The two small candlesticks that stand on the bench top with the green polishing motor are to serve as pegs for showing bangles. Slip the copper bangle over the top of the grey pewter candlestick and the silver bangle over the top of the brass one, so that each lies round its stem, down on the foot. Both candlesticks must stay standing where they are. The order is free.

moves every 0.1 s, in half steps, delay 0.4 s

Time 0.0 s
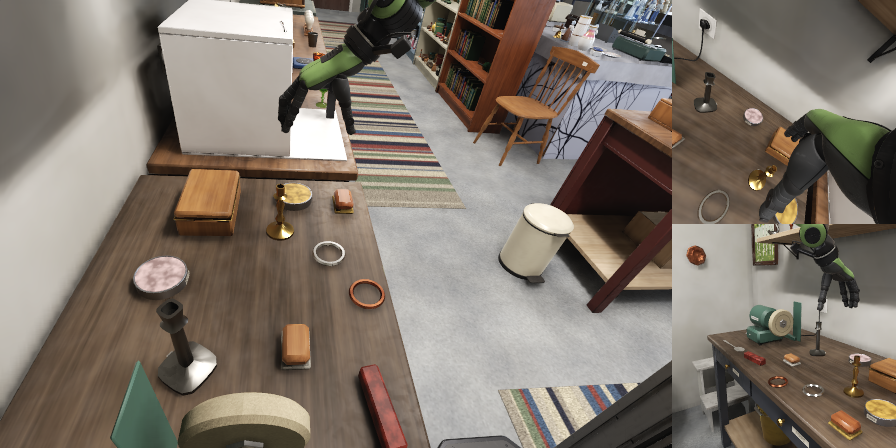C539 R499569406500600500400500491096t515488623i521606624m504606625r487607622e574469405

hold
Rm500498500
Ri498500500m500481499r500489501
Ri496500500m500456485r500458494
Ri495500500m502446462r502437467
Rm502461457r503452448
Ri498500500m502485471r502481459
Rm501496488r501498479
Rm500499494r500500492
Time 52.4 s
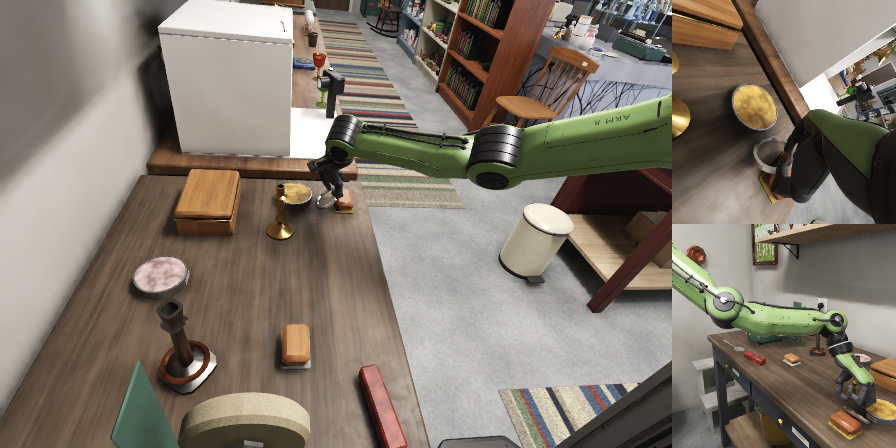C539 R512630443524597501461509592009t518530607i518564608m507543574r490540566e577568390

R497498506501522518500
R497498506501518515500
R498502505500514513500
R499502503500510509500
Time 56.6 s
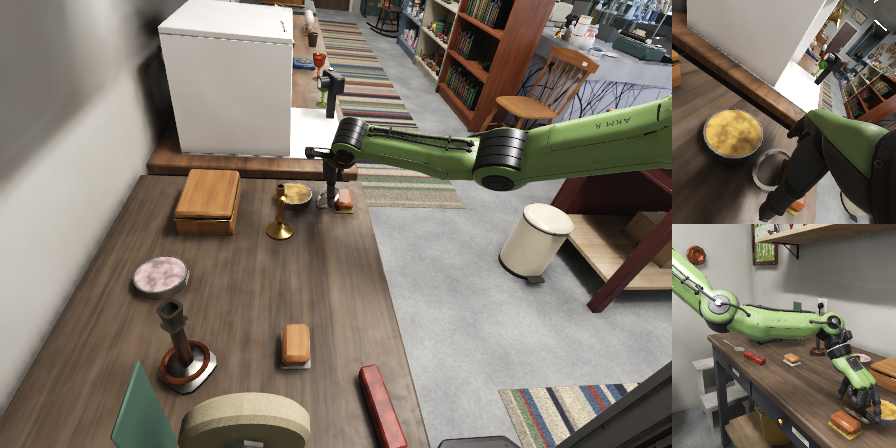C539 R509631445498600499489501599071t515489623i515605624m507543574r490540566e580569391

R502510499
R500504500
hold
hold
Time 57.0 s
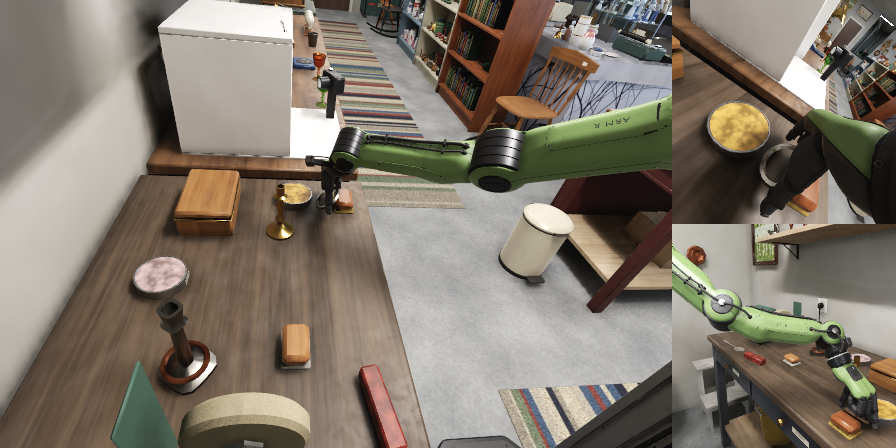C539 R508636445497600496488503599065t515492624i515601625m507543574r490540566e578569389

Rt500504500i500497500
Rt500505500i500496500
Rt500504500i500496500
Rt500501500i500499500
Rt500506501i500494501m500500499r500500499
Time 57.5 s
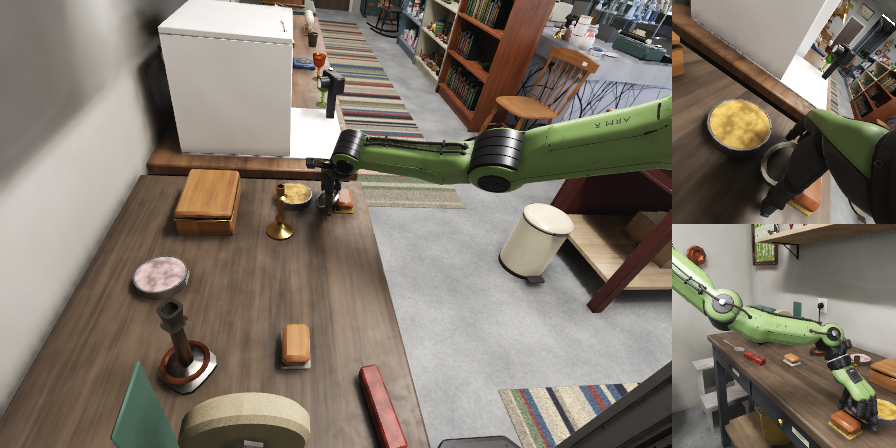C539 R508637445497600496487503599065t515492624i515601625m507543574r490540566e578569389

Rt500502500i500498500m499500500r500500501
Rt500504500i500496500r500500499
Rt500509501i500492501m500500497r500500497
Rt499499500i499502500m501500500r500500501
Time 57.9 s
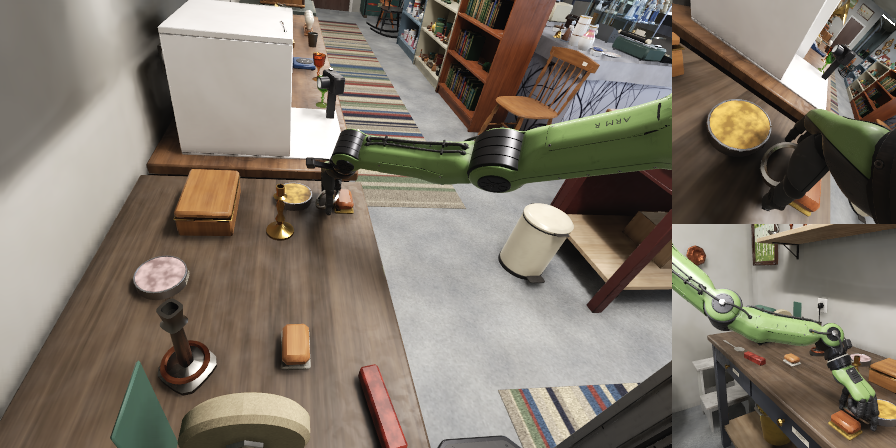C539 R508637445497600496487503599056t515498625i515595626m507543574r490540566e578569389

Rm500500501r500500502
Rt500495499i500505499m500500502
Rt500501500i500499500
Rt500508501i500492501m500500498r500500498
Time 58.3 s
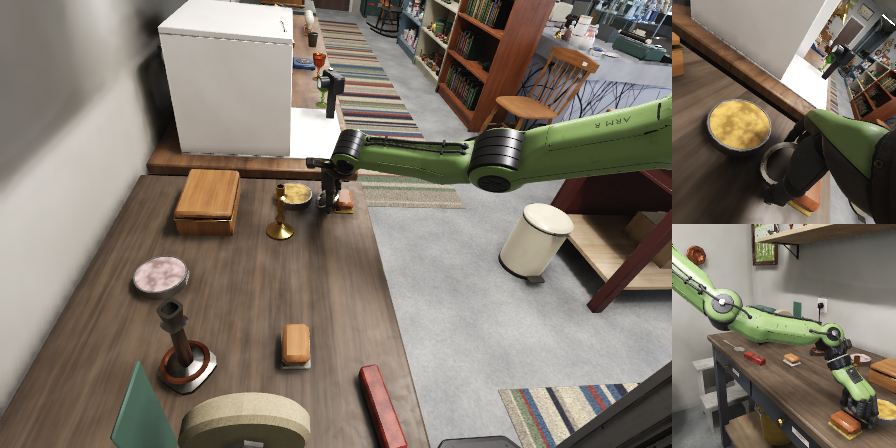C539 R508637445497600496487503599048t515504625i515590627m506543572r490540564e578569389

Rt500502500i500499500m500501500r500500499
Rt500501499i500500499m500500501r500500501
Rt500498500i500502500m500500501r500500501
Rt500505500i500494500m500500498r500500498
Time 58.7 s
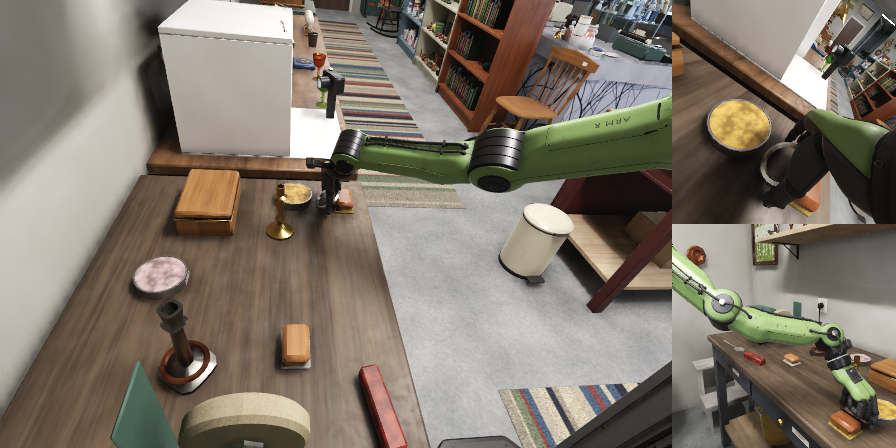C539 R508637445497600496487503599050t515503625i515591626m506543574r490540566e578569389

Rt500508500i500491500m500500497r500500497
Rt500501499i500499499m500500501r500500501
Ri500502500m500500502r500500502
Rt501504501i501497501m500500499r500500499
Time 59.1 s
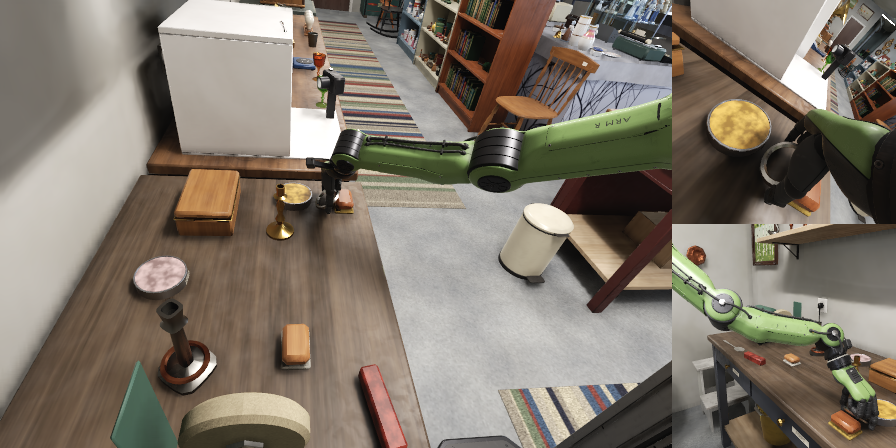C539 R508637445497600496487503599048t515504625i515590626m506544574r490540565e578569389

Rt500506501i500494501m500500497r500500497
R500500500t500509500i500491500m500500497r500500497
Rm500500497r500500497
Rm500500497r500500497
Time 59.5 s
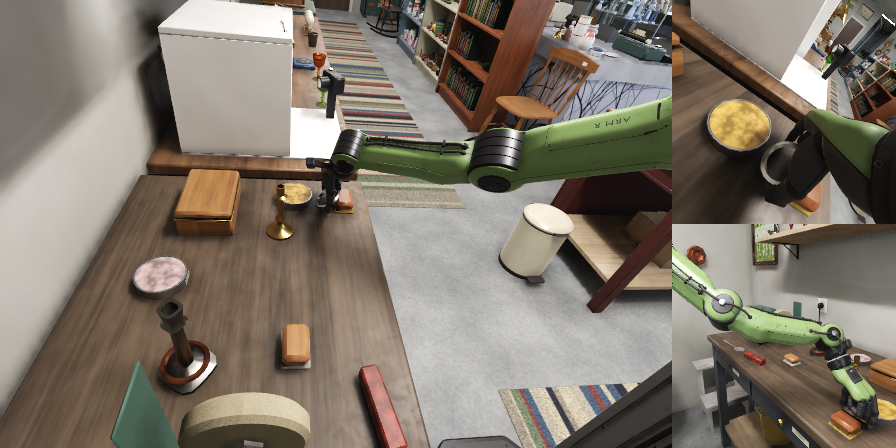C539 R508637445497600496487503599046t515505624i515589626m506544573r490540565e578569389

Rt500507500i501495500m500500497r500500497
Rm500500497r500501497
R501494497m500500497r500501497
R502486495502502499500
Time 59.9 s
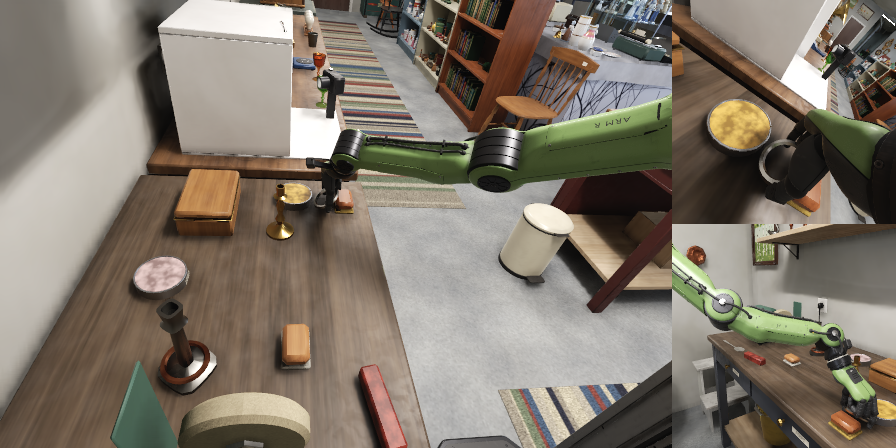C539 R508637445497600496487503599042t515508625i515585626m506544569r490540561e578569389

R501472490504504503500t500509500i500493500m500500497r500501498
R494458485506504506500
R476444485506504515500
R459436488507504526500m500501499r500501500
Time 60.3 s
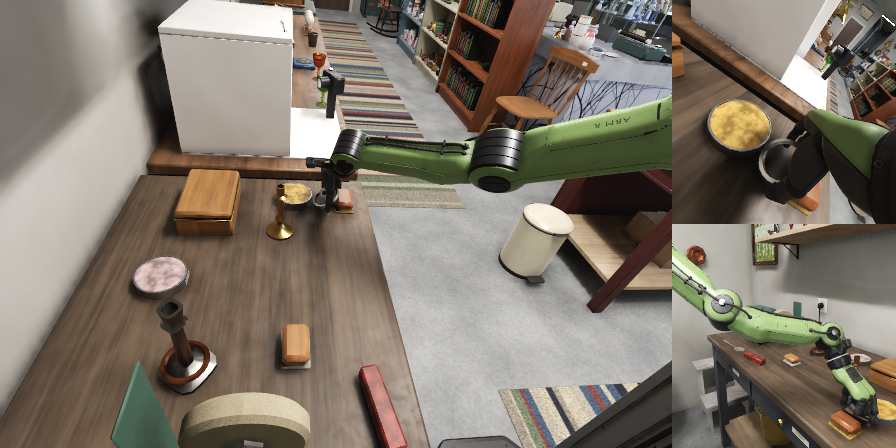C539 R508636445497600497488503599041t515508625i515585626m506544566r490541557e579569390

R448440492505502531500
R445446491504500532500
R446442484502498533500
R451432476504498532500
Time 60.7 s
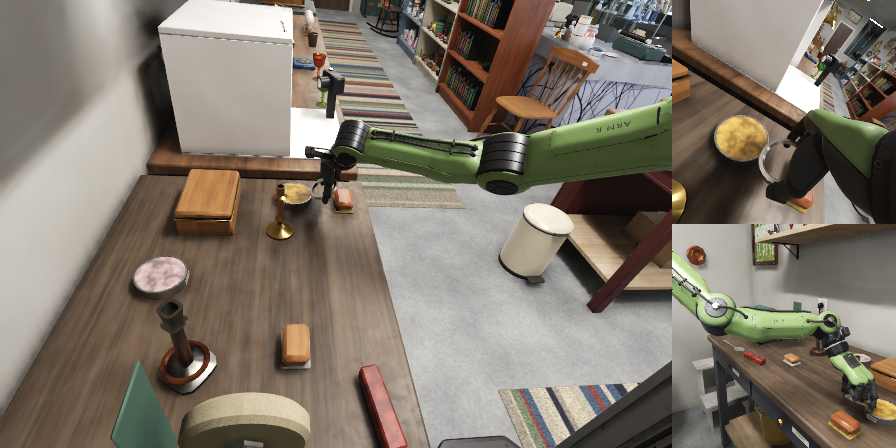C539 R504624442486599502491497600041t515508625i515585626m506544563r490542556e583571392

R463426465503496526500
R473426453502494521500
R478444434499494519500
R481470419493494517500
